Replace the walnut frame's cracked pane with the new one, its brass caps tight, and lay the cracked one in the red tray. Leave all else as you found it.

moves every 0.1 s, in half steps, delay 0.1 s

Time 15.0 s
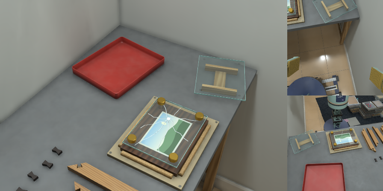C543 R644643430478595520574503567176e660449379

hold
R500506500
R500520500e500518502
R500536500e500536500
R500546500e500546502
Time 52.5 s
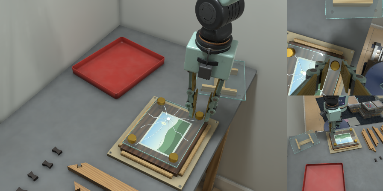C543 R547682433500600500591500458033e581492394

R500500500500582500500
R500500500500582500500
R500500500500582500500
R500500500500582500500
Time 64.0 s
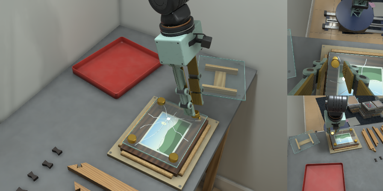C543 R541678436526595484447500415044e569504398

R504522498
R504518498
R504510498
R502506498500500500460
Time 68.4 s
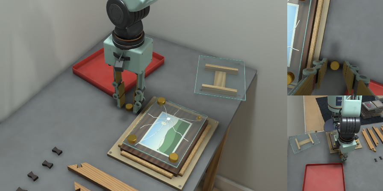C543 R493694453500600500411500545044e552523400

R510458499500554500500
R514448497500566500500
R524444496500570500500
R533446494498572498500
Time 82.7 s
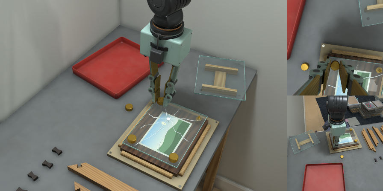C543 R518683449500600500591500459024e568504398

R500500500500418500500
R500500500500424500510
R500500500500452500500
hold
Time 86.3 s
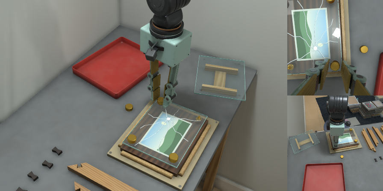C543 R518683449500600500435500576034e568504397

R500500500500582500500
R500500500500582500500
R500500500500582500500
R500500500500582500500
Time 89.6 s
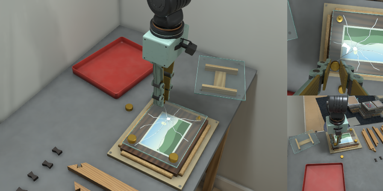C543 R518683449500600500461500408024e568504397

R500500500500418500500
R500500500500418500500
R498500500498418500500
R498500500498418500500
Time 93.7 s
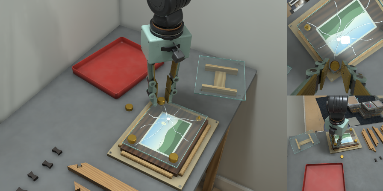C543 R518683449500600500401500487034e568504397

R500500500500580500500
R500500500500580500500
R500500500500582500500
R500500500500582500500
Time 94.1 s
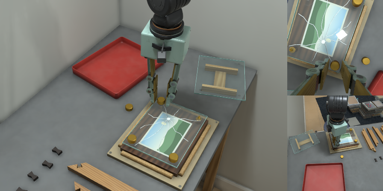C543 R518682449500600500411500546034e568504398

R500500500500582500500
R500500500500582500500
R500500500500582500500
R500500500500582500500
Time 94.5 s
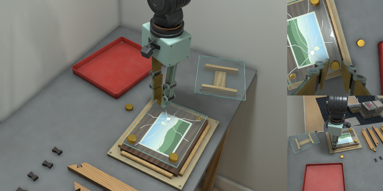C543 R518682449500600500447500585034e568504398

R500500500500582500500
R500500500500582500500
R500500500500576500466
R500500500500548500500
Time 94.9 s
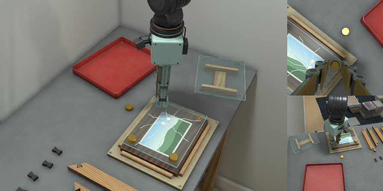C543 R518683449500600500514500599034e568504398

hold
hold
hold
hold
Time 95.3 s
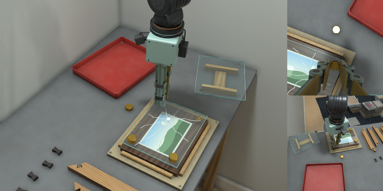C543 R518683449500600500527500596024e568504398

hold
hold
R500500500500466500500
R500500500500432500500
R500500500500418500500
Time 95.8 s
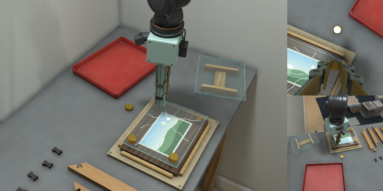C543 R518683449500600500510500599024e568504398

R500500500500418500500
R500500500500418500500
R500500500500418500500
R500500500500418500500
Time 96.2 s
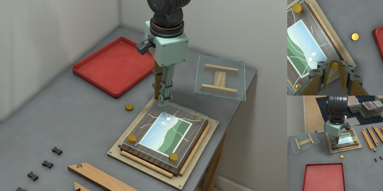C543 R518682449500600500451500587024e568504398

R500500500500418500500
R500500500500418500500
R500500500500418500500
R500500500500418500500
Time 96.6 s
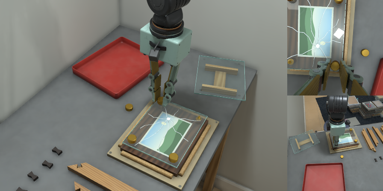C543 R518682449500600500410500543024e568504397

R500500500500418500500
R500500500500418500500
R500500500500418500500
R500500500500418500500
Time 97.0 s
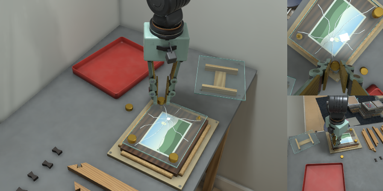C543 R518682449501600500402501483024e568504397

R500500500500418500500
R500500500500418500500
R500500500498418500500
R500500500498418500500
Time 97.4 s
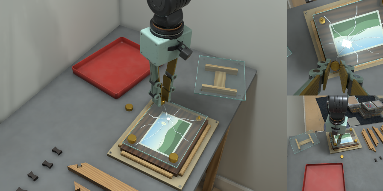C543 R518682449500600500430501429024e568504397

R500500500500418500500
R500500500500418502500
R498500500500418500500
R500500500500420500500
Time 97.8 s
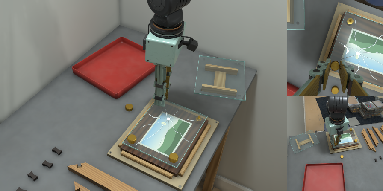C543 R518682449500600500477500403024e568504397

R498500500500418500500
R500500500500418500500
R498500500500418500500
R500500500500418500500
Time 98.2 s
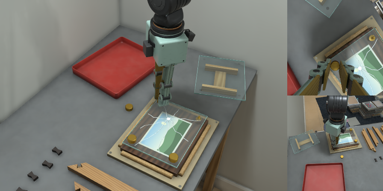C543 R518682449500600500543500410024e568504397

R500500500500418500500
R500500500500418500500
R500500500500418500500
R500500500500418500500
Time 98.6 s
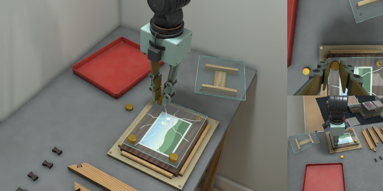C543 R518682449500600500588500452024e568504397

R500500500500418500500
R500500500500418500500
R500500500500424500510
R498500500500452500500
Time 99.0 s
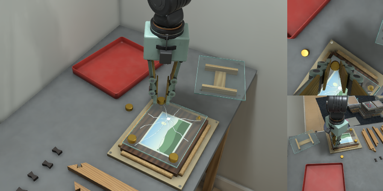C543 R518682449500600500599500511024e568504397

R500500500500482500500
hold
hold
hold
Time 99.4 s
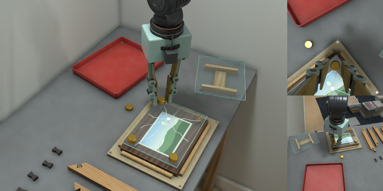C543 R518682449500600500597500525034e568504397

R500500500500536500500
R500500500500570500500
R500500500500582500500
R500500500500582500500
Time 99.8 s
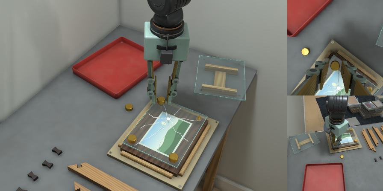C543 R518682449500600500600500492034e568504397

R500500500500582500500
R500500500500582500500
R500500500500582500500
R500500500500582500500
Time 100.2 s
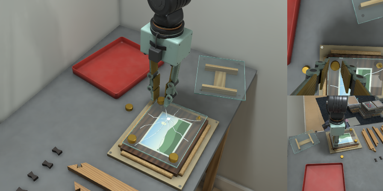C543 R518682449500600500572500430034e568504397

R500500500500582500500
R500500500500582500500
R500500500500582500500
R498500500500582500500
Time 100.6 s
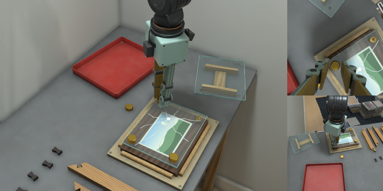C543 R518682449500600500518500402034e568504397

R498500500500582500500
R500500500500580500500
R500500500500580500500
R500500500500582500500
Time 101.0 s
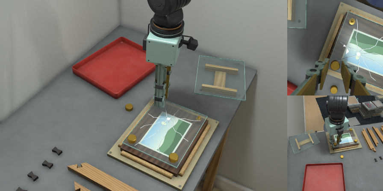C543 R518682449500600500459500409034e568504397

R500500500500582500500
R500500500500582500500
R500500500500582500500
R500500500500582500500
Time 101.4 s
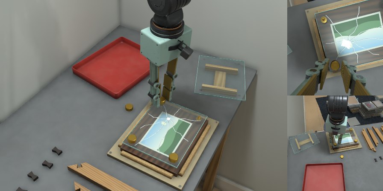C543 R518682449500600500417500443034e568504397

R500500500500582500500
R500500500500582500500
R500500500500582500500
R500500500500582500500
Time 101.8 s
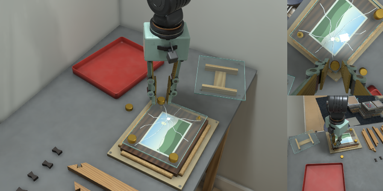C543 R518682449500600500400500509034e568504397

R500500500500580500500
R500500500500580500500
R500500500500582500500
R500500498500582500500
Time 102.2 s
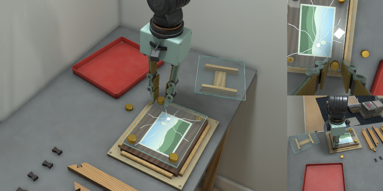C543 R518682449500600500424500565034e568504397

R500500500500582500500
R500500500500582500500
R500500500500582500500
R500500500500582500500
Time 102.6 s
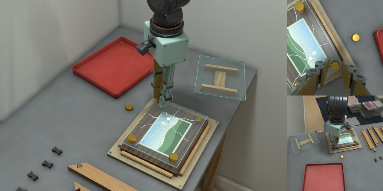C543 R518682449500600500476500597034e568504397

R500500500500582500500
R500500500500576500466
R500500500500546500500
R500500500500516500500
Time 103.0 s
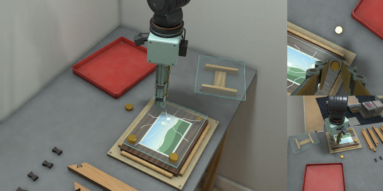C543 R518682449500600500526500596033e568504398

hold
hold
hold
hold
hold
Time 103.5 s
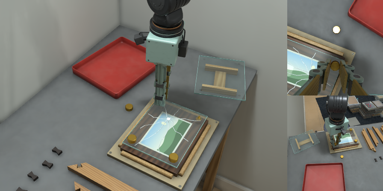C543 R518682449500600500527500596024e568504398

R500500500500466500500
R500500500500432500500
R500500500500418500500
R500500500500418500500
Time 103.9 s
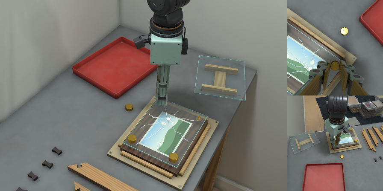C543 R518682449500600500495500600024e568504398

R500500500500418500500
R500500500500418500500
R500500500500418500500
R500500500500418500500
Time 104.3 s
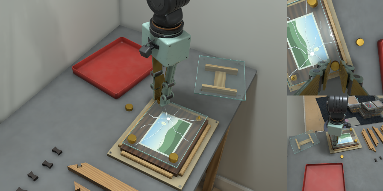C543 R518682449500600500438500579024e568504397

R500500500500418500500
R500500500500418500500
R500500500500418500500
R500500500500418500500
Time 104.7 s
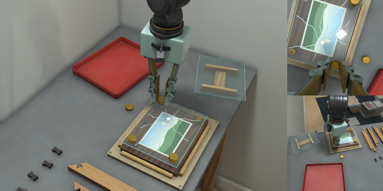C543 R518682448501600500402500521024e568504397

R500500500500418500500
R500500500500418500500
R500500500498418500500
R500500500498418500500
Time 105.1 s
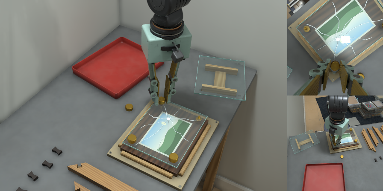C543 R518682449500600500408500460024e568504397

R500500500500418500500
R500500500502418502500
R498500500500418502500
R498500500498418500500
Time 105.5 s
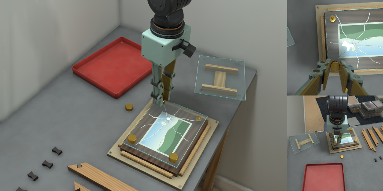C543 R518682449500600501442500419024e568504397

R498500500500418498500
R500500500500418500500
R500500500500418502500
R500500500500418500500
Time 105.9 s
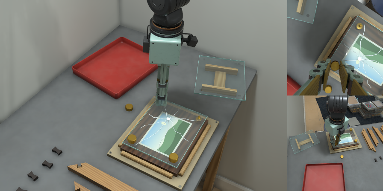C543 R518682449500600500507500400024e569504397

R498500500500418500500
R498500500500418500500
R500500500500418500500
R500500500500418500500
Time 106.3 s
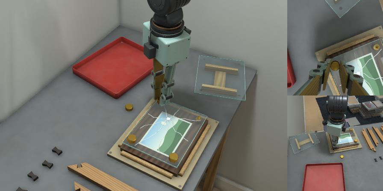C543 R518682449500600500557500418024e568504397

R500500498500418500500
R500500498500418500500
R500500500500418500500
R500500500498418500500
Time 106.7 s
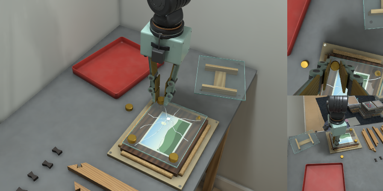C543 R518682449500600500596500473024e568504397

R500500500498418500500
R500500500500424500500
R500498498502454500500
R500494500500484500500
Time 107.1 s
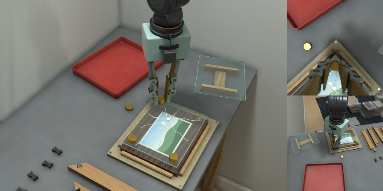C543 R518682449500600500597500524024e568504397

R500490500
R500492500
R500494500
R500496500
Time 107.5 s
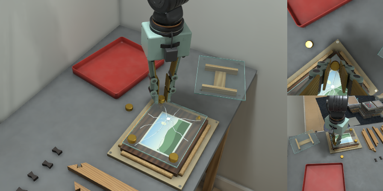C543 R518680449500600500597500525024e569503397

hold
hold
hold
R498498500500504500500
R494496500500510500500
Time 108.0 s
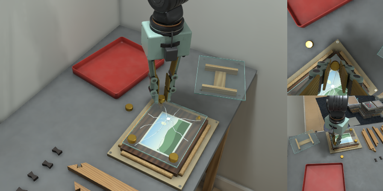C543 R518680449500600500597500523024e569503397

R486492497500524500500
R476488494500542500500
R467486491500558500500
R457486489500570500500
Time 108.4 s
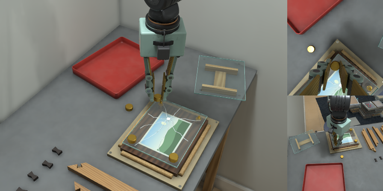C543 R513678447500600500600500495024e567503395

R449490488500574500500
R445496486500574500500
R443500488502574502500
R443500486502574502500
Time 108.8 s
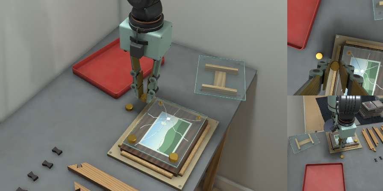C543 R504677445501600500586499448024e563505393

R447504486502576502500
R451510488500578502500
R459522489500578502500
R466530493500578502500
